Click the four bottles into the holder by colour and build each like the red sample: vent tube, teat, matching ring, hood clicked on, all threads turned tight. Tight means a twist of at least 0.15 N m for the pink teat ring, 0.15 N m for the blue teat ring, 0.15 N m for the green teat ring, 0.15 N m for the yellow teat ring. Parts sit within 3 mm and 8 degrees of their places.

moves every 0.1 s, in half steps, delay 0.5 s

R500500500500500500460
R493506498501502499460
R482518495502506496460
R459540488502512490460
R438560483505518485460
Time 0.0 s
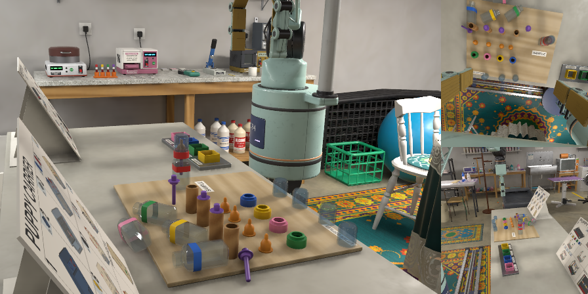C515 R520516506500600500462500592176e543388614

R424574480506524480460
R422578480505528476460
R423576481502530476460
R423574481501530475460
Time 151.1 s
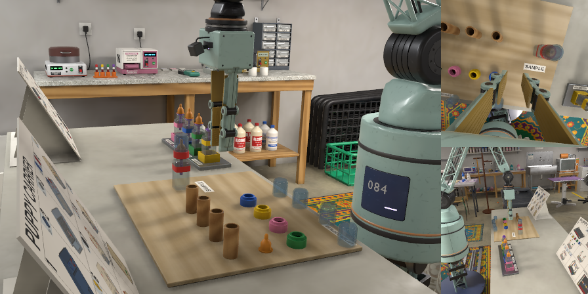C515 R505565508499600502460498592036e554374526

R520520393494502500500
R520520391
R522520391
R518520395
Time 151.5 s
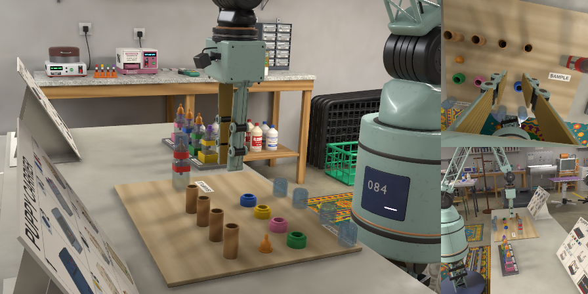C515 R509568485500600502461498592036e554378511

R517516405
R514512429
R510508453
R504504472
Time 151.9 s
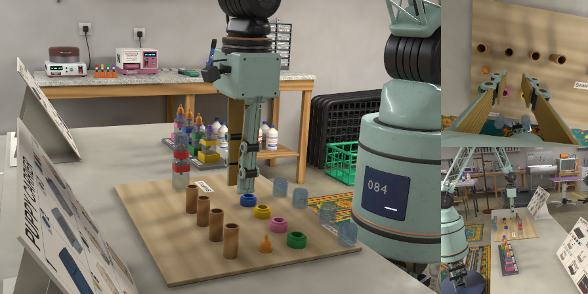C515 R514572463500600502462498592036e556383496

R501502486
hold
hold
hold
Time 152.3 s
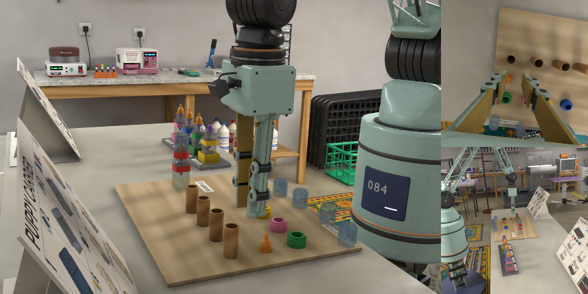C515 R517575446500600501462499592036e558387486

R510508505
R521518508
R533532513
R535542515
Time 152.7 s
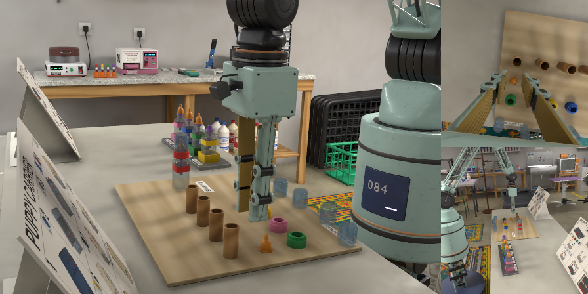C515 R517575445500600500462500592036e558387486

R525552512
R512556505
R502546500
R500530500
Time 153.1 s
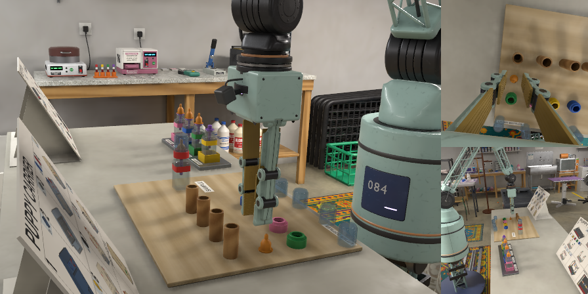C515 R522580447500600500462500592036e557388484

R500516500
R500508500
hold
hold
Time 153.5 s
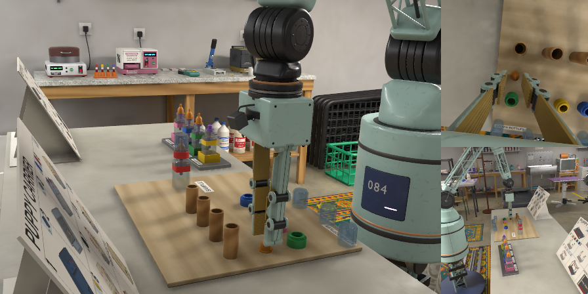C515 R525591448500600500462500592036e553395478

R500502500500502500477
hold
hold
hold
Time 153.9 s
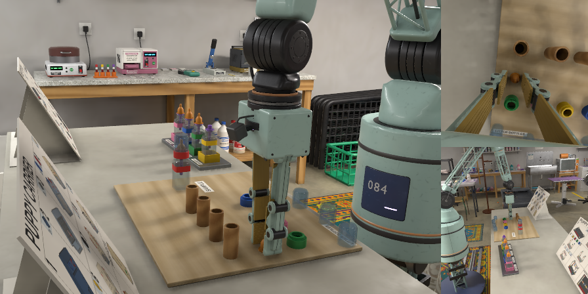C515 R525592448500600500462500592036e552396477

hold
hold
hold
hold
R500484504
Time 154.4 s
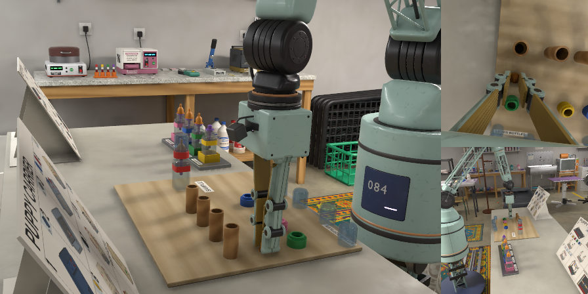C515 R525592448500600500462500593018e552396477

R497470512
R491456539
R481452567500498500500
R477454588
R475460594
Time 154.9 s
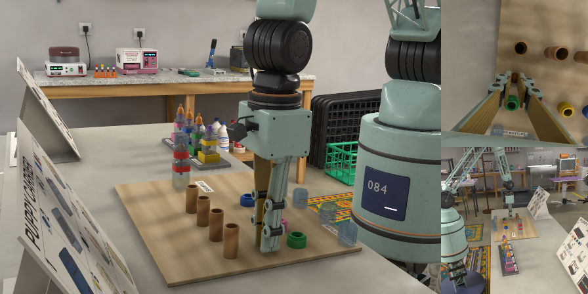C515 R524591448500600500462500593015e552395477

R472468598
R474472602
R474476602
R474478602
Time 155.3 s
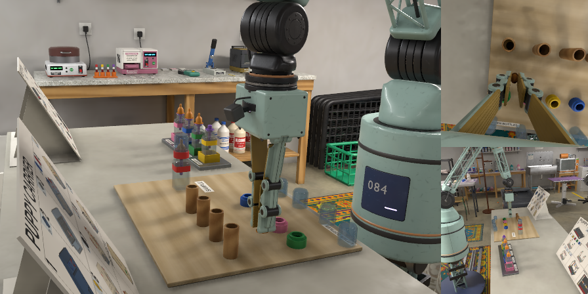C515 R522583458500600499462501592015e554387490

R472480602506498500500
R472482602
R474482604
R474482604504500500500
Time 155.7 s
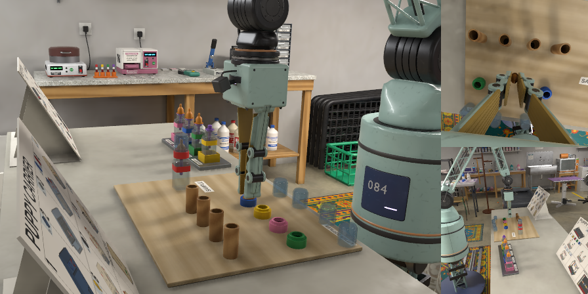C515 R516576480500600498462502592015e552381507

R472484604
R472484604
R472486604506498500500
R472486604
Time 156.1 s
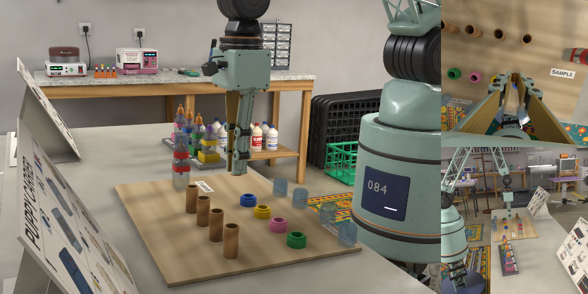C515 R510571501500600498461502592015e551377523

R472486604
R472486604
R472486604
R472486604
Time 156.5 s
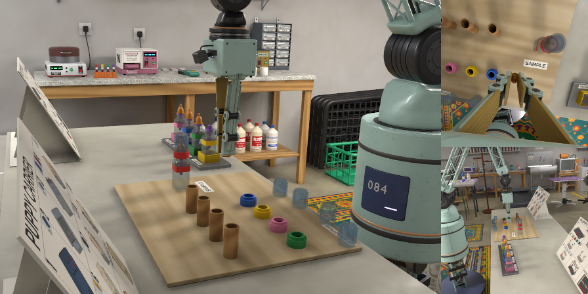C515 R505568524500600497460502592015e550374539

R472486604
R472488604504498500500
R474488600
R477486592
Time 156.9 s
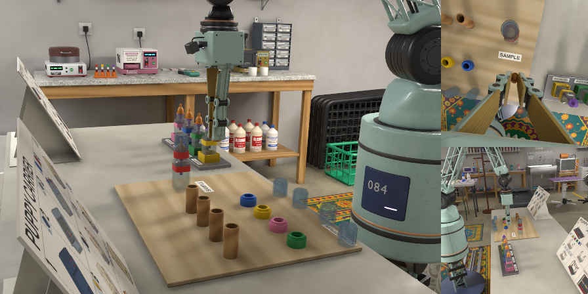C515 R498564548500600498460502591015e550374553

R481488569
R486494545
R492498523
R495498512
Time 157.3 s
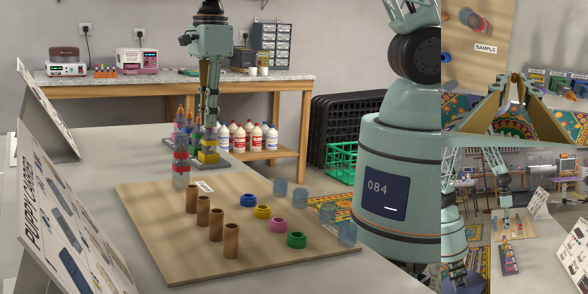C515 R492561570500600497459503591015e550374565

hold
R500500500504500500500
hold
R500500500
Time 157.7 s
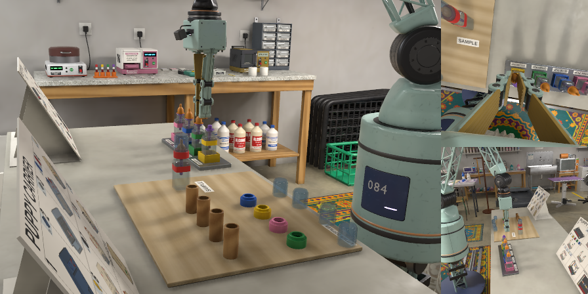C515 R490559581500600498459502591015e550374571

hold
hold
hold
R510502505
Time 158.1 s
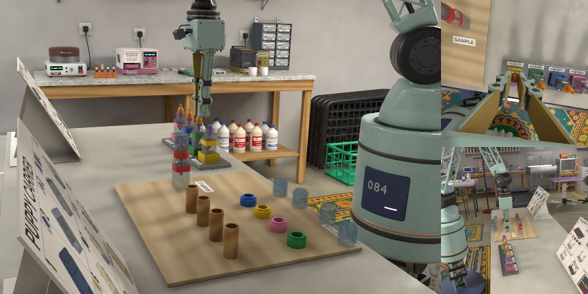C515 R490559582500600500459500591015e550374570

R521506510
R525508512500500502500
R521510510
R515512507
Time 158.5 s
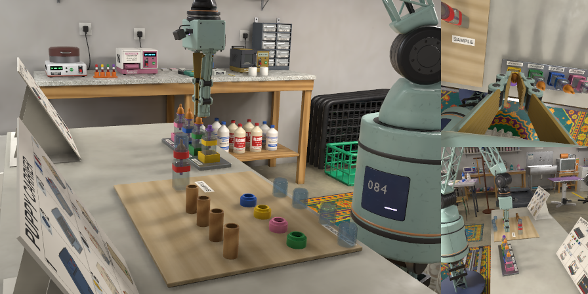C515 R489559582500600500459500591015e550374570

R506514504
R502516500
R502516500
R500514500
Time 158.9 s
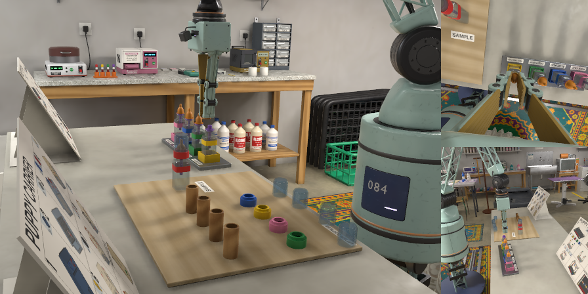C515 R494561584499600500459500591015e552373572

R500514500
R500514498
R502516500
R500518500
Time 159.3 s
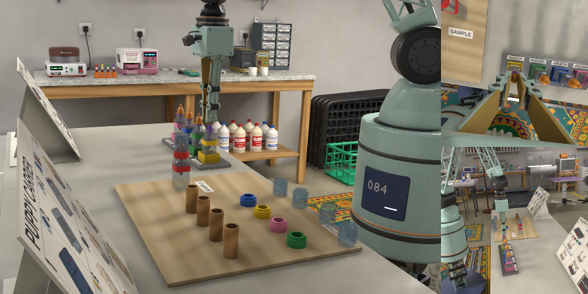C515 R495564584499600500459500591015e549375573

R500518500
hold
R500516500500500500500
hold
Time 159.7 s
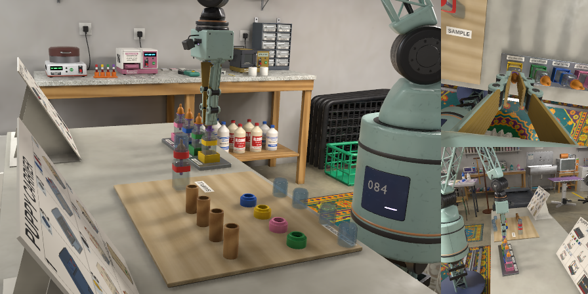C515 R495566584499600500459500591015e547376573

hold
R500514500
hold
R500496500
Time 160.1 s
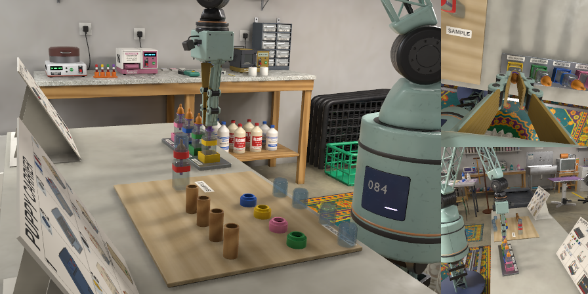C515 R495566584500600500459500591016e547376573

R500486500
R498474500
R490464495
R483464491
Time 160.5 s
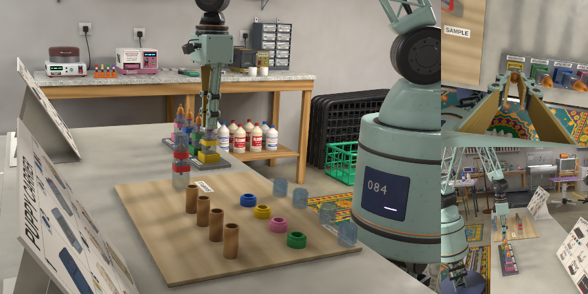C515 R495568584500600500459500591017e545377574

R477474490
R477484490
R485492493
R492496497
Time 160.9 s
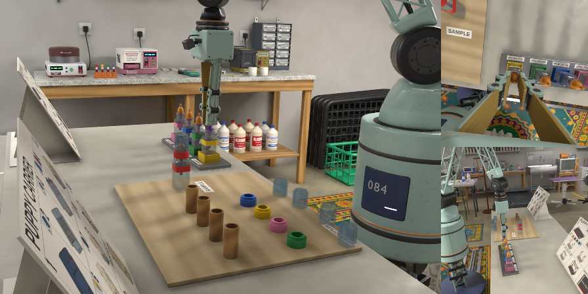C515 R494562584499600500459500591018e549375572

R496498500
hold
hold
hold
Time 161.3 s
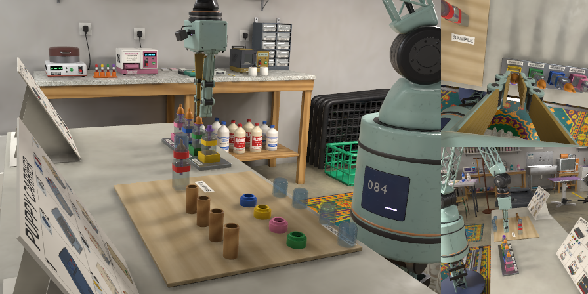C515 R490559582500600500459500591019e550374570

hold
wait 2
R510510505
R519518510498500502500
R523518510
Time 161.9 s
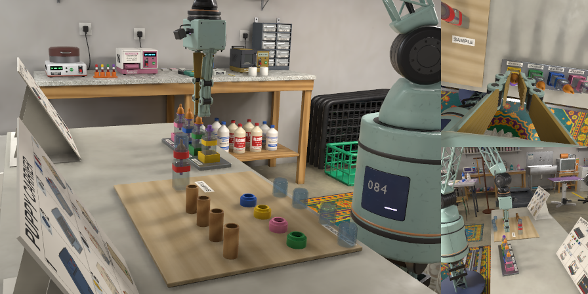C515 R489559582500600500459500591019e551374570

R523512510500500502500
R516512505
R508514503500500500500
R502516500
R500516500
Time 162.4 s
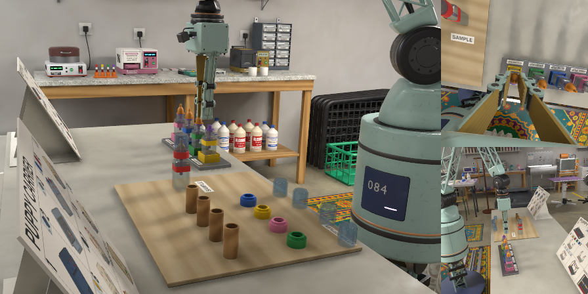C515 R493562583499600499459501591019e550374572

R500514500
R500514500
R500516500
R498518500
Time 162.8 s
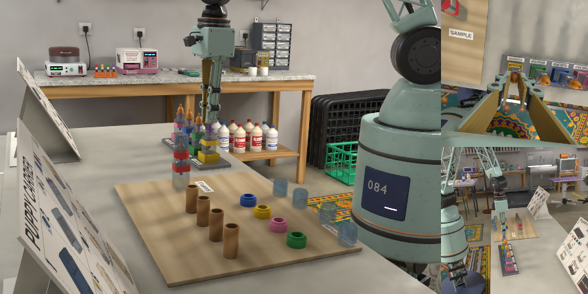C515 R495565584498600499459500591019e549375573

R500510500
R500508500
hold
hold
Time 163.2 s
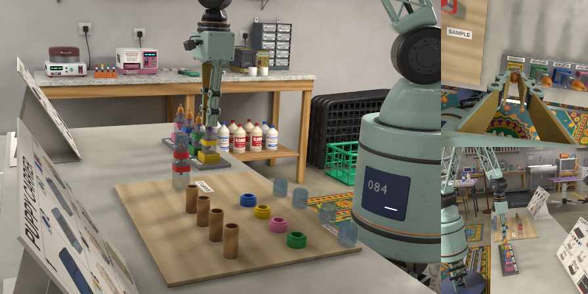C515 R495568584498600499459500591019e546377574

R500504500
R500502500502500500514
R500500500
hold
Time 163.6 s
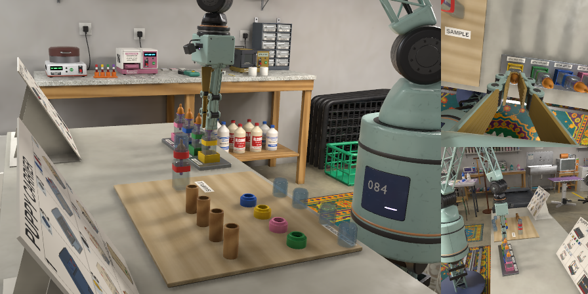C515 R495569584498600498459501591019e545377574

hold
R500498500
R500482500
R498462500
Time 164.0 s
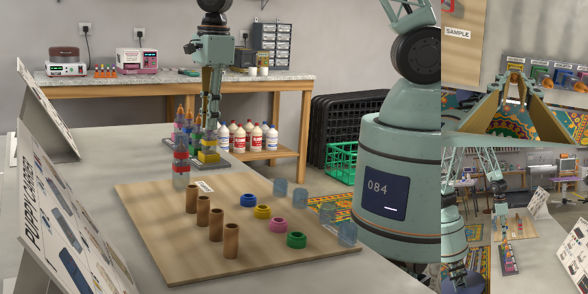C515 R495569584498600499459500591033e545377574

R490436495
R481424490
R477436488
R475460490
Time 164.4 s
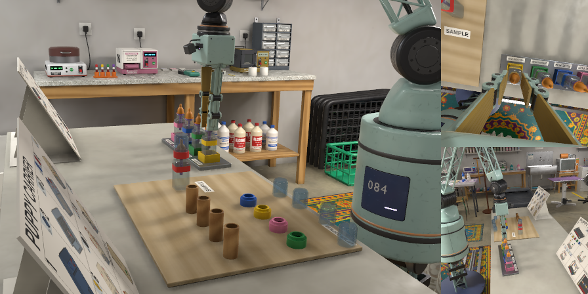C515 R495566584498600499459500591033e547377574

R481482492498500498500
R490492495
hold
R498500500
